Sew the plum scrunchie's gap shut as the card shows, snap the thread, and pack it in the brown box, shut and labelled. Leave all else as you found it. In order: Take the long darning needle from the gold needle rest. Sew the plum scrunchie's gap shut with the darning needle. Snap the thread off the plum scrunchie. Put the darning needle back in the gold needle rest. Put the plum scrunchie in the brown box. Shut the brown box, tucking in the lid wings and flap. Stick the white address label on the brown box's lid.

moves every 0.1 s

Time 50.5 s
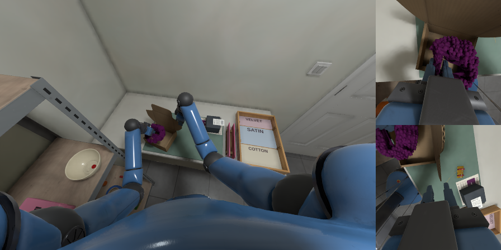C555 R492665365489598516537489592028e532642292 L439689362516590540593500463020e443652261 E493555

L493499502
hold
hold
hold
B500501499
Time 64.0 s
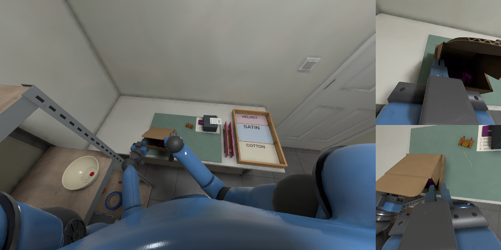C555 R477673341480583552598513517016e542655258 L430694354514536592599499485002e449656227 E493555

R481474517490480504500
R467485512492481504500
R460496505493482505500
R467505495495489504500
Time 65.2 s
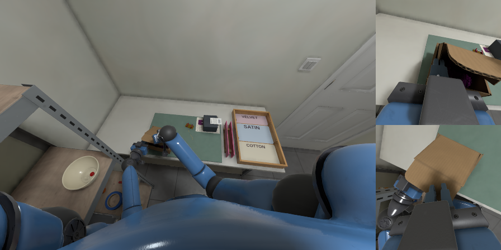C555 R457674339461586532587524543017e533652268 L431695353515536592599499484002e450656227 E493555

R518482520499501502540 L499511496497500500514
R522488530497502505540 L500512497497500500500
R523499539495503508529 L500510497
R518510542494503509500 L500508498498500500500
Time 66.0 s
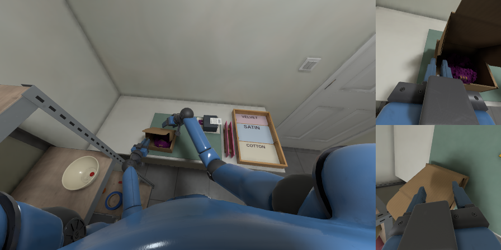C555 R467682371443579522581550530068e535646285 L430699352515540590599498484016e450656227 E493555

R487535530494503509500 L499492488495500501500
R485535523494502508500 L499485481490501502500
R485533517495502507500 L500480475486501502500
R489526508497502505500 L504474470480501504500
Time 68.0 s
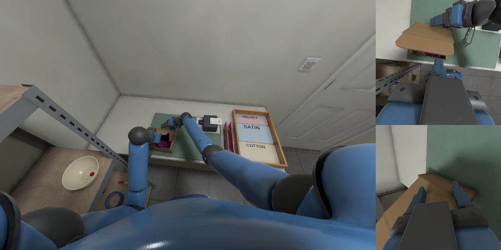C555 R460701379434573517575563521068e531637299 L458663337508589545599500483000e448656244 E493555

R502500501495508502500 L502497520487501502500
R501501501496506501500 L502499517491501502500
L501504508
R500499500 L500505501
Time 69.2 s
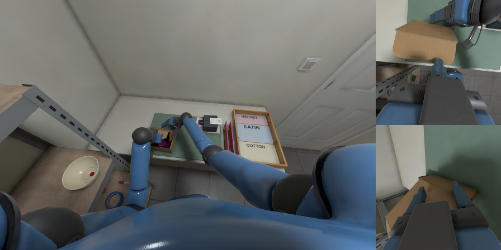C555 R461701380435573519576564513068e531637299 L458671339509588546598500482000e448656243 E493555

L499516497509500498500
L499518499509500498500
L500518501510500499500
L501518503510500499500
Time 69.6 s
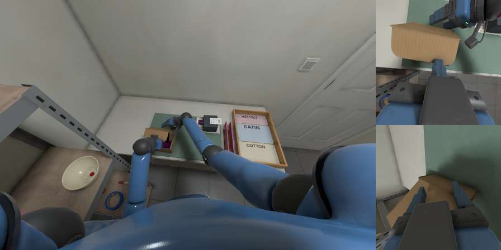C555 R460701380434573519576564513068e531637299 L458678339510581558598500482000e447656231 E493555

L501517504509500498500
R499500498501498500500 L501517506509500498500
R499500498502497499500 L501516508509500498500
R499500498503496499500 L502513510508500498500
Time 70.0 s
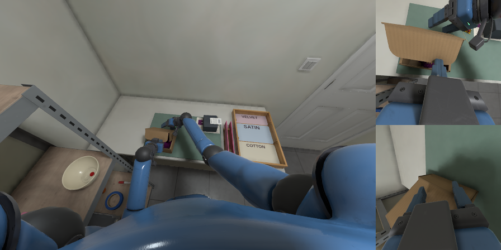C555 R460701379435573518576563517068e531637299 L458685342513573568598500482000e446656224 E493555

R499500498503496499500 L502511509508500499500
R499500497504496499500 L502508508507500499500
R499500497504496499500 L501505506505500499500
R499501497502497500500 L501503504
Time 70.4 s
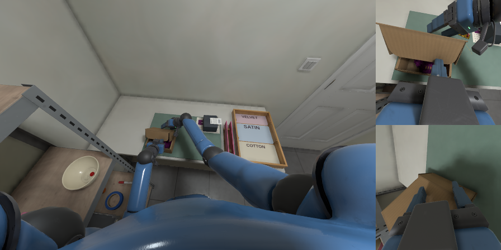C555 R460701379434573519575561525068e531638297 L459688345514566574598500482000e446656222 E493555

R500501498 L500501502
hold
hold
R499501498504495498500 L499504499
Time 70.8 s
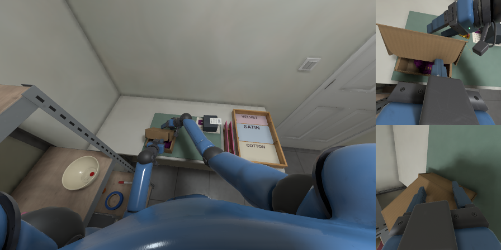C555 R460701378434573519575561526068e531638297 L459689345514566574598500482000e446656222 E493555

R499501496507491497500 L499509497
R499502495507492497500 L499512495
R499501496506493498500 L499512495
R499501496506493498500 L499512496498500500500
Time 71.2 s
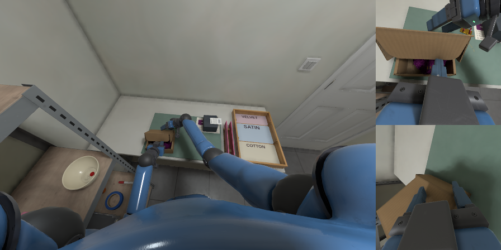C555 R460701377434573518573555541068e531639296 L459694343514566574598500482000e446655220 E493555

R499502497506493498500 L499513496496500501500
R499502497506493498500 L499513496494500501500
R499501497506493498500 L499513496491500501500
R498502497506493498500 L499511497488500502500
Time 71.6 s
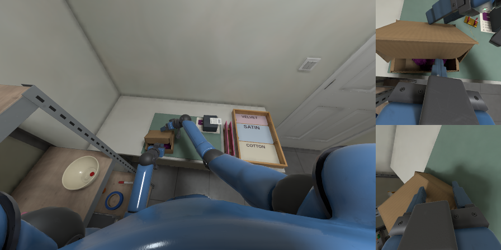C555 R459701376434573519569549554068e531640295 L458699341512574566598500482000e446655221 E493555

R498502497506492498500 L499510498486500503500
R498503496507492498500 L500510498484500503500
R498504496508491497500 L499511497482500503500
R498504496509490496500 L499509497483500503500
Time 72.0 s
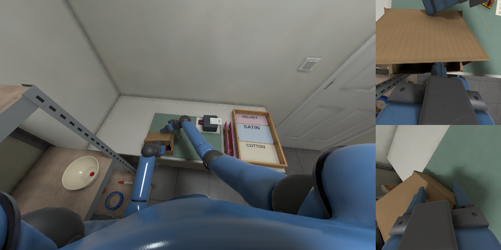C555 R458702375434573519563540567068e531640294 L458704339509588546598500482000e447656231 E493555

R498503495509489496500 L499507495486500503500
R497505494511487496500 L498503492492500502500
R495506494513485496500 L498499490
R495508494512486496500 L498494489
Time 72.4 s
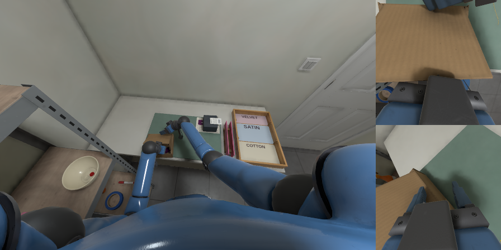C555 R456703373433572519550524583068e531640293 L457705335507593537598500482000e447656235 E493555

R496511495509489496500 L498490491
R498510497505494497500 L498487495
R500509498 L499486497
L499491499
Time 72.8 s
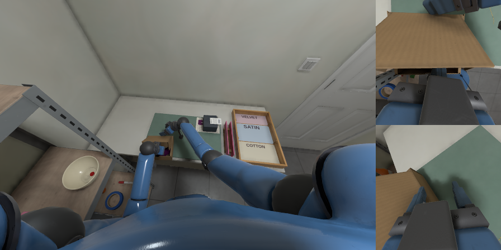C555 R455704373433572519544518588068e530640294 L457699333507593537598500482000e446656233 E493555

hold
hold
R501510498 L500500502500500500540
R501511498 L500500501500500500540
R502511500 L500500501499500500540
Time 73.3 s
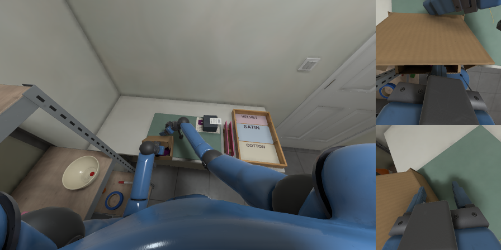C555 R455704374433572518544519588068e530640295 L457699333507593537598500482000e446656233 E493555

R503511503501501498500 L499500502499500500540
R505511508501503497500 L499501503500500500531
R506511511501504496500 L498501504
R506507514501504497500 L498501505
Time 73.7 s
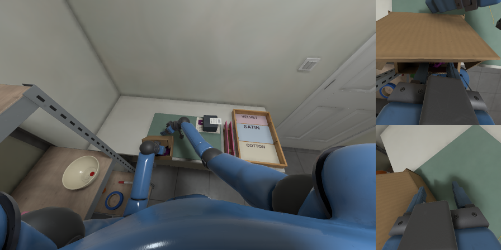C555 R457706376434573520547519586068e530638296 L457699334506593537598500482046e447656233 E493555

R506501517501505499500 L498500505
R506498517501505499500 L498500505
R507498516501505499500 L498500505
R507499515501505500500 L498500506
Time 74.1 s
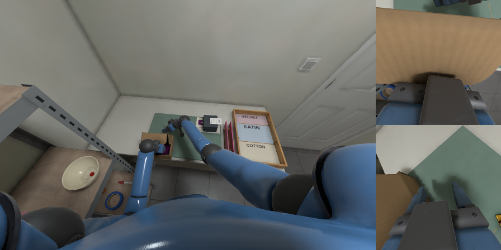C555 R460706383437573525554518583068e529635300 L456699336506593537598500482046e447656235 E493555

R506500514500504500500 L498500506
R503500511500503500500 L498500506
R502499507 L498500506
R501500502500501500500 L498500504
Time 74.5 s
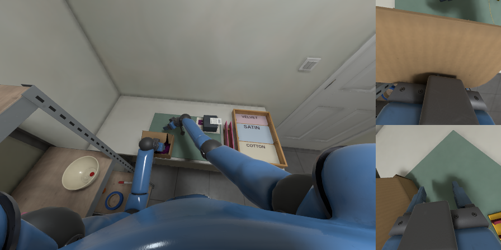C555 R461707387438573528557518580068e529632303 L455699338506593537598500482046e447656237 E493555

L499500502
hold
hold
hold
hold
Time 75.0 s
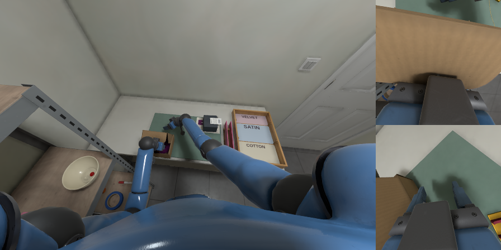C555 R461706387438573529558518580068e528632304 L454699339506593537598500482046e447656238 E493555

hold
R500496500500500500524 L498501498
R500492500 L496501495501499499500
R500489499497502502500 L493501490503498499500
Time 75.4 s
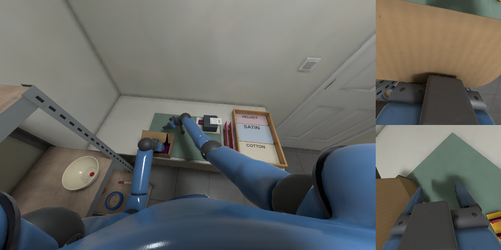C555 R461704387438573529558518579085e529633303 L453699337507592538599500483046e447656237 E493555

R499487497493505504500 L491502486504498499500
R499488495489509506500 L490503481505498499500
R498490494485512509500 L490504479506498499500
R498493494482514511500 L493506478508498499500
